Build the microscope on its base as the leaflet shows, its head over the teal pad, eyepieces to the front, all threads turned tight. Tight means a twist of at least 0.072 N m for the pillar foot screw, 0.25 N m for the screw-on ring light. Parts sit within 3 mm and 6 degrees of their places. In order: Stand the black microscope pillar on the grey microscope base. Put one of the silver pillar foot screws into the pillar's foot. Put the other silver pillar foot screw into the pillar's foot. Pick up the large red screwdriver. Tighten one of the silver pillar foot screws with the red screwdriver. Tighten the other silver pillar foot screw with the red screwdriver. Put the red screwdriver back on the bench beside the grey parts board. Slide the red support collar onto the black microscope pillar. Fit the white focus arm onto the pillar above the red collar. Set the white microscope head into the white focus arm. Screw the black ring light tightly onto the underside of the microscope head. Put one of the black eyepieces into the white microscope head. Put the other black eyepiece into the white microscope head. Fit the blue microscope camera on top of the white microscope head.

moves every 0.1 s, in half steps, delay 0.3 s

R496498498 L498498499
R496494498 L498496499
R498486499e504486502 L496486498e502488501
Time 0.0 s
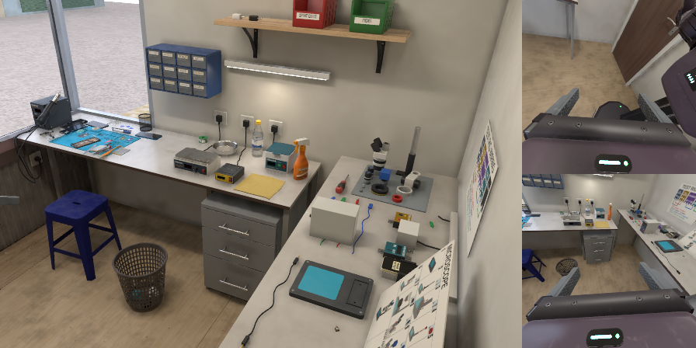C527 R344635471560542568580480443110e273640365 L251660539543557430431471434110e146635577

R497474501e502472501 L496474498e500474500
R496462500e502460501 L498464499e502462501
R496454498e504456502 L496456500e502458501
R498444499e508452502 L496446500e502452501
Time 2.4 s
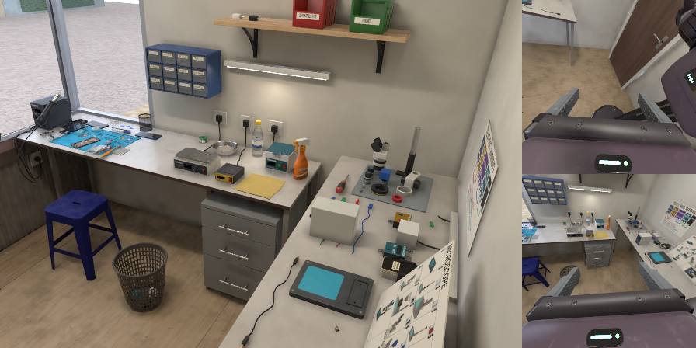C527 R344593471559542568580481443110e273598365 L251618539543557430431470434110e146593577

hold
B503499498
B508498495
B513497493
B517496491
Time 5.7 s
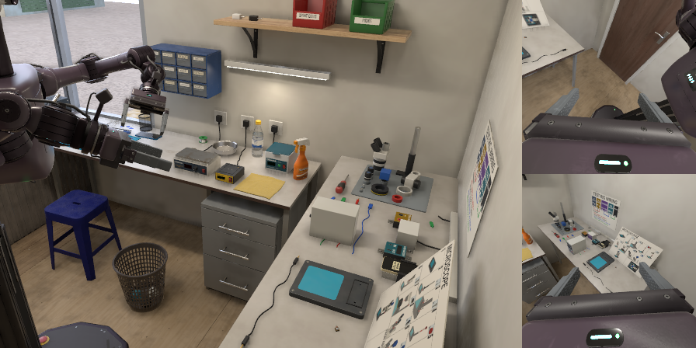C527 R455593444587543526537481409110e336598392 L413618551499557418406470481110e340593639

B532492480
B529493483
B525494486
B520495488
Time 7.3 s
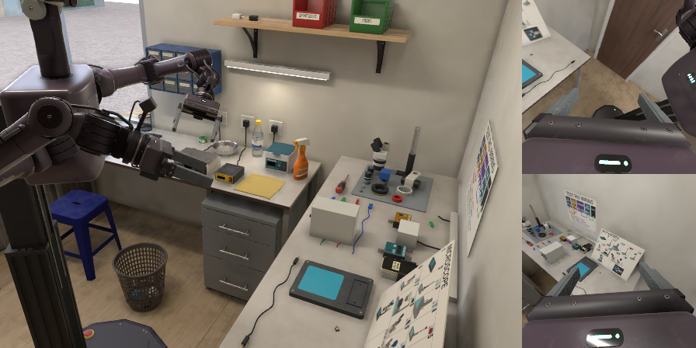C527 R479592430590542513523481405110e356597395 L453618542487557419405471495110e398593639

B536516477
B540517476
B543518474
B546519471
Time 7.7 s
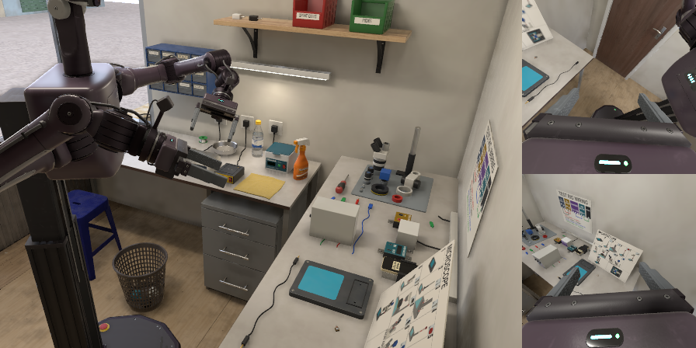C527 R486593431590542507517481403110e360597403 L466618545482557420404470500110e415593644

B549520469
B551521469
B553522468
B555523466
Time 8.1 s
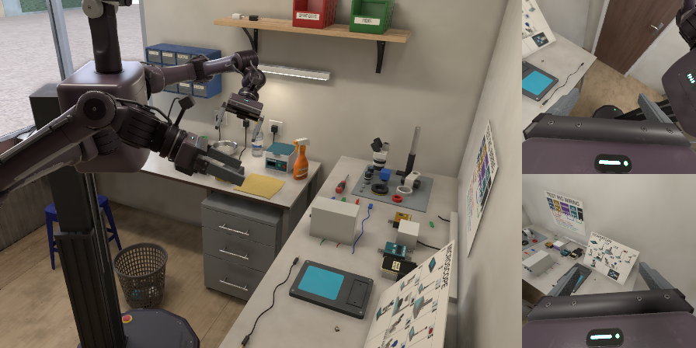C527 R496593433591542500509481402110e368597415 L486618547475557422405471509110e443593651

B556523465
B557524465
B558524465
B558524465
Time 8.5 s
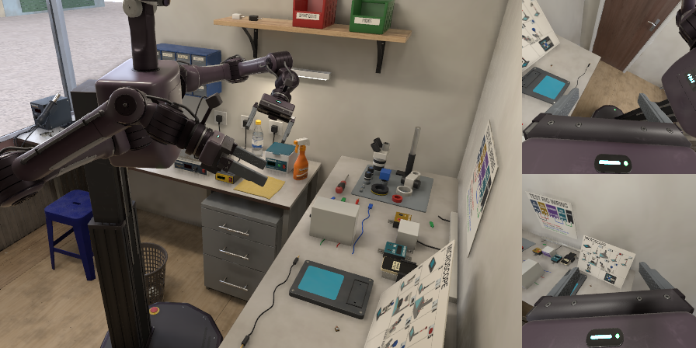C527 R510592433590542489497480402110e382598432 L513618548466557425406471520110e486593656

B557523465
B556523465
B555523466
B554522467
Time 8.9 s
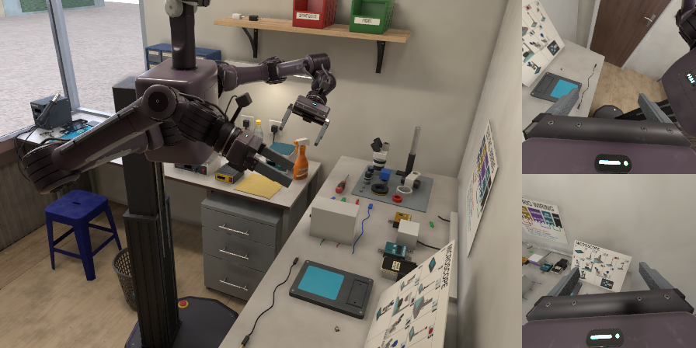C527 R523593432588542479487480403110e396598445 L539618546458557430409470530110e524593656

B552521468
B549521470
B547520471
B544518473
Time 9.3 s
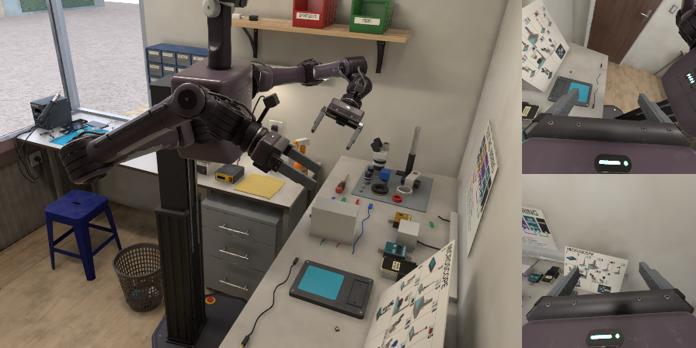C527 R534592430586542471478480404110e406598453 L560618542452557434412471538110e551593654

B541517475
B537516477
B533514479
B529512482
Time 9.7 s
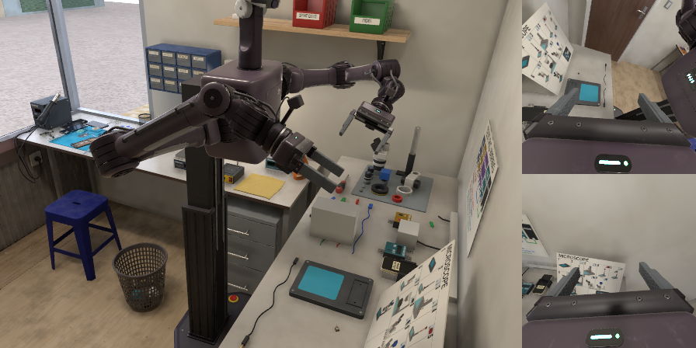C527 R544592427583542464470480407110e419598461 L580618536446557438416470545110e582593648

B526511485
B521509487
B516507490
B511505493
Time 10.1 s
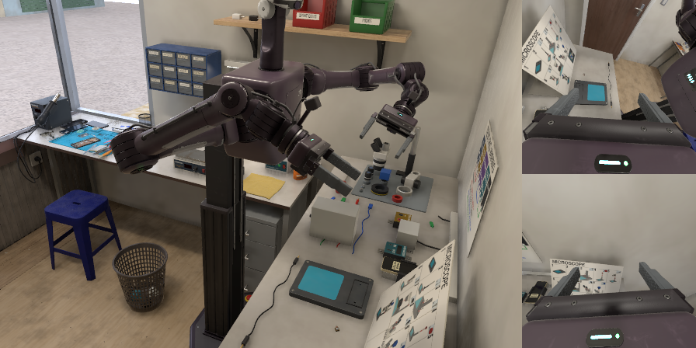C527 R551593424581542459464480409110e429598467 L594618531443557442419470551110e603593642

B507504496
hold
hold
hold
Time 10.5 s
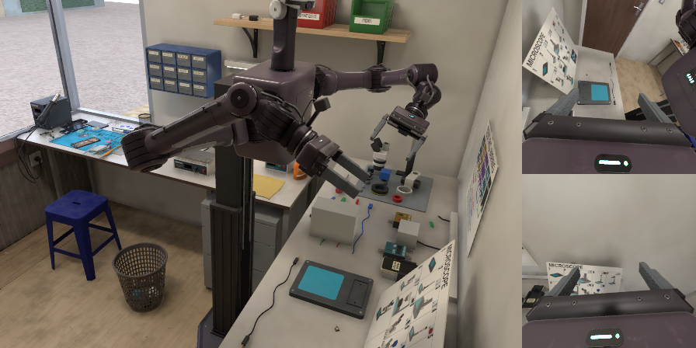C527 R554593423580543457461480410110e434598469 L600618528441557443420470553110e614593639

hold
hold
hold
hold
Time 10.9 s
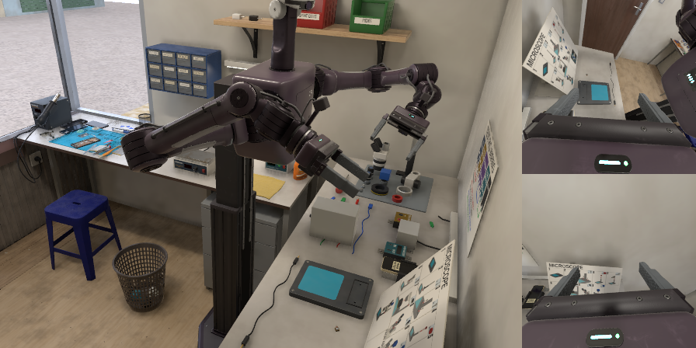C527 R554592423580542457461481410110e435598469 L600618528441557443420471553110e615593639

hold
L499496506500498500500
L511488519504484497500
L525478539506470492500
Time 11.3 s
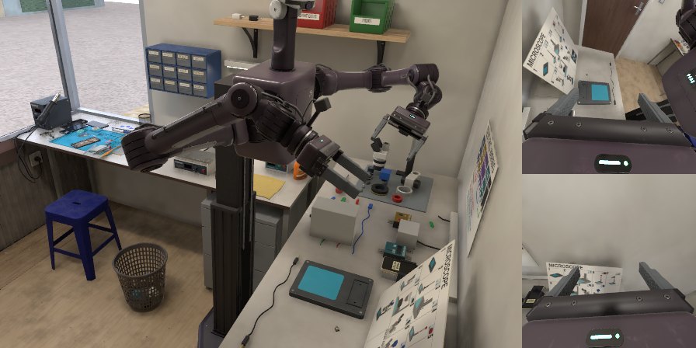C527 R554593423580543457461481410110e435598469 L600618528441557443420470553110e615593639

L545474567512458490500
L563478589516452490460
L574486597519452489460
L583494597520452492460
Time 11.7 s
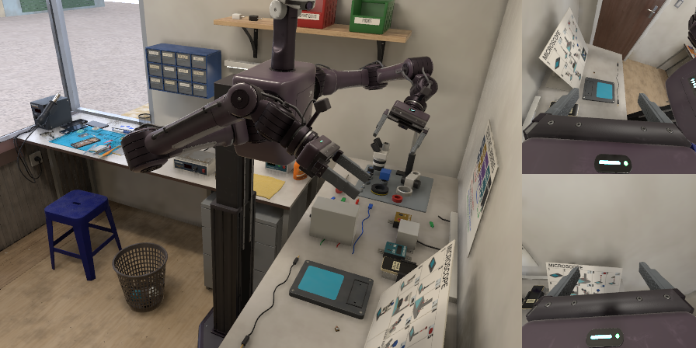C527 R554593423580543457461481410110e435598469 L604615534453562437412472538110e612592645

L588502593521450495500
L590510594522450496500e466480532
L588514593521450497460e471480526
L585518594521450499461e479486514
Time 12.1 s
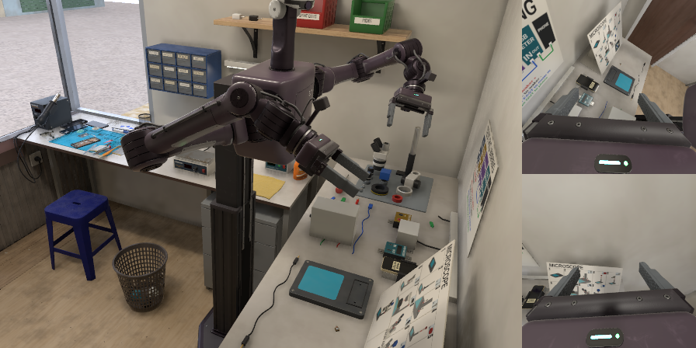C527 R554592423580542457461480410110e435598469 L622612555483573434403476499109e601589660

L581526594521450502500e486488511
L581530594521448504500e489488508
L579534593518448504500e490486506
L573536595516448504500e490488506
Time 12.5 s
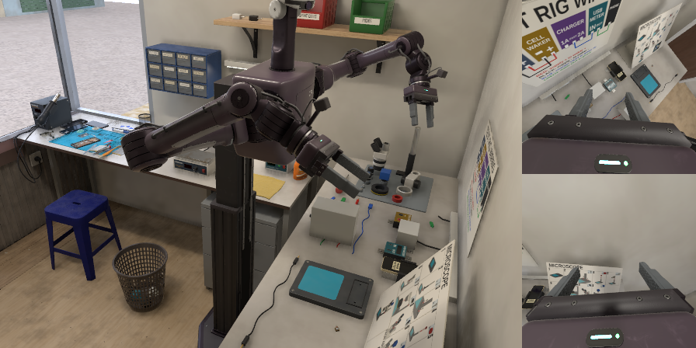C527 R554593423580542457461480410110e435598469 L642616575507583445411480459053e595586667

L567538598516446504500e490490506
L562542600513446504500e494496504
L556542602511446505500e496502503
L552544606511446505500
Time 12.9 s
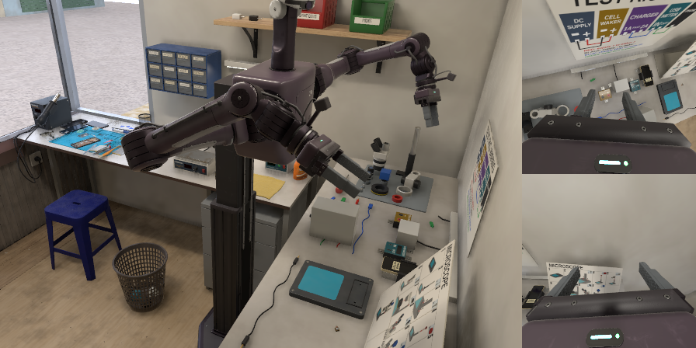C527 R554592423580542457461480410110e435597469 L659623596523589462435485425050e592583669

L546544610509446504500
L540546612507446504500
L534546615508446502500
L529544617508446502500
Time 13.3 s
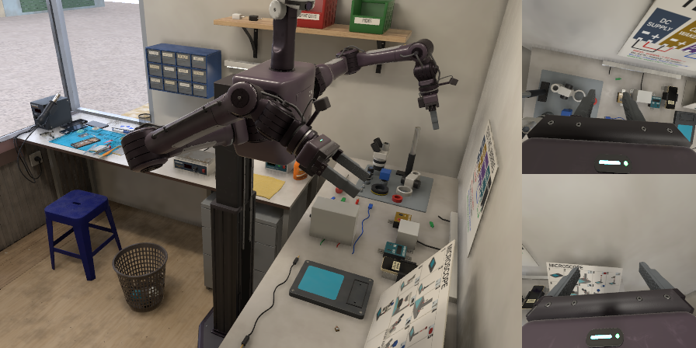C527 R554592423580542457461480410110e435598469 L672633618531593480472489405050e590583670

L523542619506446501500
L519540619506448501500
L514540621506448501500
L509538621506448501500
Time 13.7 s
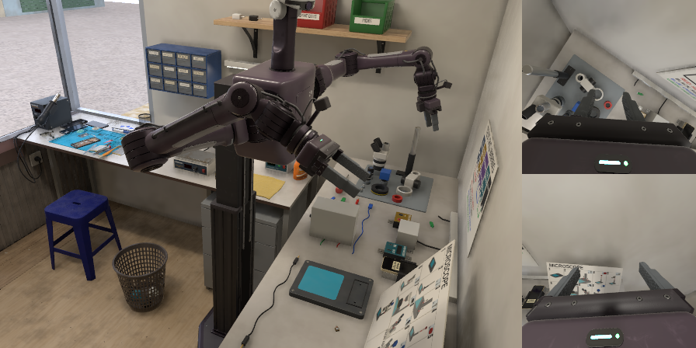C527 R554592423580542457461480410110e435598469 L680643644533594498513493401050e589586671

L505536621506446501500e513494488
L501532614507448499500
L497520586506456501500
L495514555504468502500
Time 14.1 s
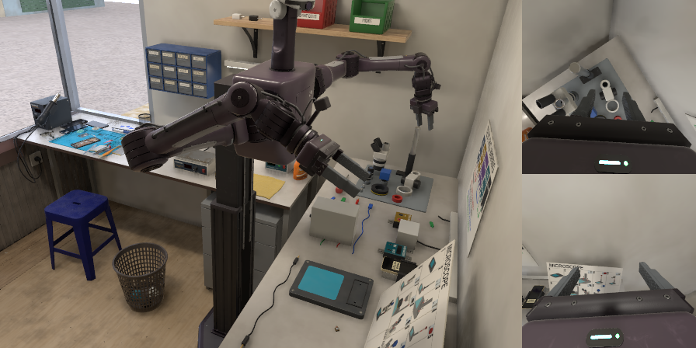C527 R554592423580542457461480410110e435598469 L683652671530594514551497414050e589587671

L497506528504482502500
L496500512502492501500
R496500498
hold
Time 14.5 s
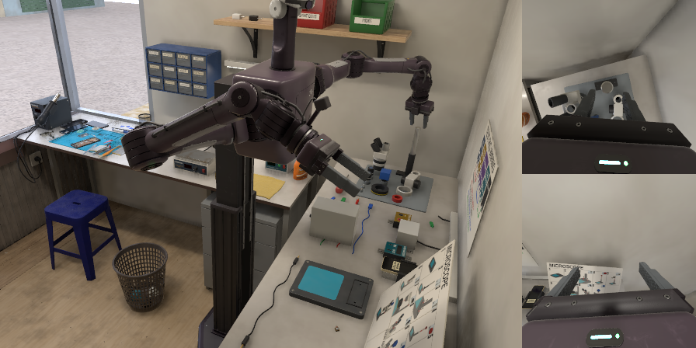C527 R554592424580542457461480410110e435597469 L683657688523594525574500433050e593586668

hold
hold
hold
L495496497
